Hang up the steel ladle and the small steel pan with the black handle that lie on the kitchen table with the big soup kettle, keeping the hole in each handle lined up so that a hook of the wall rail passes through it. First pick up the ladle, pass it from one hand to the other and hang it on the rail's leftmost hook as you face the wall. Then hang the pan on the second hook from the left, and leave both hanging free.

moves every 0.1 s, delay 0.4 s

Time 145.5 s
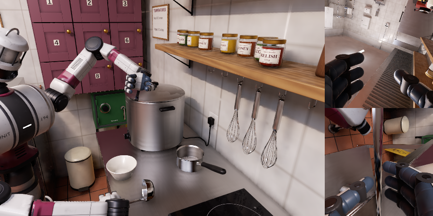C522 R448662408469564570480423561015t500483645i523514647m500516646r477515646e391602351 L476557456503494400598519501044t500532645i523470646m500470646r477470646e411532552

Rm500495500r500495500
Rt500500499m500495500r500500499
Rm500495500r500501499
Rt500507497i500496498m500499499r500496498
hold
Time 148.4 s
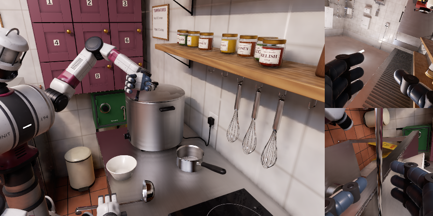C522 R448662407475545586490411544034t500473645i523525647m500525647r477525647e388609348 L476557456503494400598519502044t500532645i523470646m500470646r477470646e411532552

hold
hold
R499501504t500502500i500499500m500499500r500498500
R498503508t500506498i500497499m500497499r500496499
R498503508t500502500i500499500m500499500r500498500
R499502506t500505499i500497500m500497499r500497499e498505501
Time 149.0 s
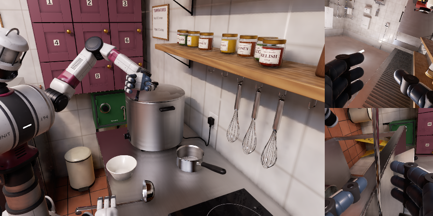C522 R447662406479535591495406534034t500473645i523525647m500525647r477525647e385614347 L476557456503494400598519501044t500532645i523470646m500470646r477470646e411532552

R499502503t500499500i500500501m500499500r500501500
hold
hold
Rt500503501i500495500m500497501r500496501
Rm500496500r500496500
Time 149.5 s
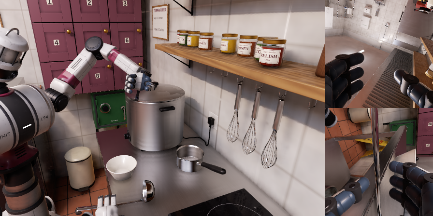C522 R447663410479535591495406534028t500477644i523523646m500523646r477522646e385615347 L476557456503494400598519501044t500532645i523470646m500470646r477470646e411532552

Ri500494500m500495500r500495500
Rt500505500i500494500m500494500r500494500
Rt500505500i500494500m500495500
Rt500505500i500494500m500495500r500495500
Rt500505500i500494500m500495500r500494500
Rt500505500i500494500m500495500r500494500
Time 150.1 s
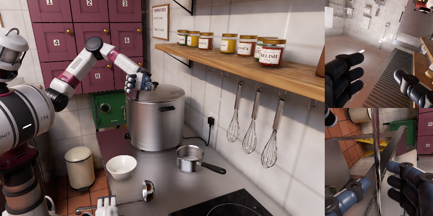C522 R447663410479535591495406534023t500479645i523519647m500519647r477519647e385616347 L476557456503494400598519501044t500532645i523470646m500470646r477470646e411532552

Rt500505500i500494500m500495500r500494500
Rt500505500i500494500m500495500r500494500
Rt500503500i500498500m500495500r500494500
Ri500497499m500499500r500499500
Rt500510495i500493496m500496497r500495497
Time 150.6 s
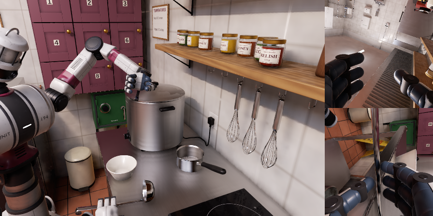C522 R447663410479535591495406534009t500485645i523510647m500512647r477511647e385616347 L476557456503494400598519501044t500532645i523470646m500470646r477470646e411532552

Rt500518491i500488495m500492496r500491495
Rt500523487i500485493m500489495r500487494
Rr500487494
R500500500m500489495r500486493
Rt500520489
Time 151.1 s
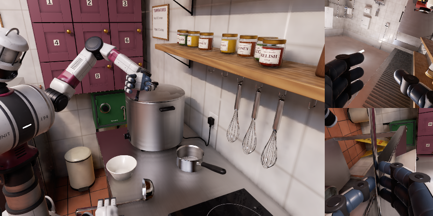C522 R447663410479535591495406534002t500488646i523508648m500508647r477507648e385616347 L476557456503494400598519501044t500532645i523470646m500470646r477470646e411532552

hold
R500499500
R499494500
R498488499
R497481498
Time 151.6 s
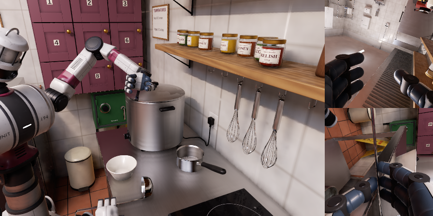C522 R447663410479535591495406534000t500491644i523506647m500507646r477507647e385616347 L476557456503494400598519501044t500532645i523470646m500470646r477470646e411532552

R495477498i500484492r500488494
R495475498
R496475498501500500500
R500478500501502504500
R504481503501504508500
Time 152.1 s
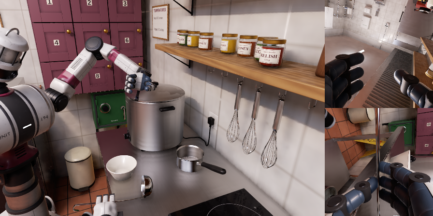C522 R446658410479535591495406535000t500491644i523507647m500507646r477505646e384613344 L476557456503493400598519501044t500532645i523470646m500470646r477470646e411532552

R508478506501506512500
R511473507501507515500
R513471507501507517500
R513470507501507518500
R513470508502507517500
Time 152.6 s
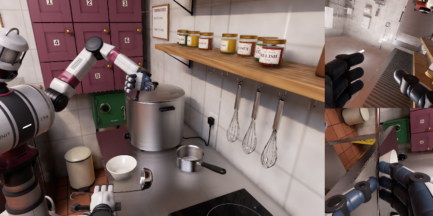C522 R446645410480532592505406534000t500491644i523507647m500507646r477505646e382606339 L476557456503494400598519501044t500532645i523470646m500470646r477470646e411532552

R514470507502507517500
R514469507501507517500e506491507
R514470508501507518500
R515470507501507518500
R515470507501506517500
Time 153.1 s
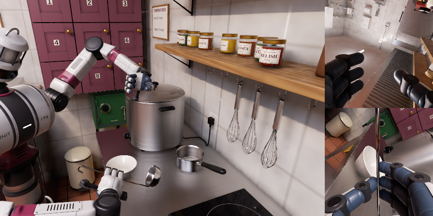C522 R453629414483524596539413529000t500491644i523507647m500507646r477505646e386600342 L476557456503493400598519501044t500532645i523470646m500470646r477470646e411532552

R515469507501506517500
R515470506502507517500
R515470506502507517500
R515470506501506518500 L501500499
R515469507501506518500t500519490i500483491 L507499493500502499500t500496499i500502500m500502500r500502500
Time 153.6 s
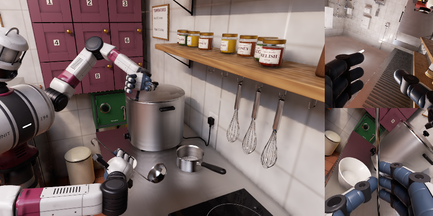C522 R461612417488518598569431521000t500491644i523507647m500507646r477505646e390593347 L477557456503493400598519502044t500532645i523470646m500470646r477470646e411531552

R515470506501506518500 L514498487500505499500t500498500
R515471505502506518500 L519499483500506499500t500495499i500502500m500502500r500502500
R515471505502506517500 L520499482500506498500t500500501i500499500m500499500r500499500
R514471506501506517500 L516499486500505498500t500496499i500502500m500502500r500502500e520507481
R513471506501506518500 L511499490500503499500t500501500i500500501m500500501r500500501
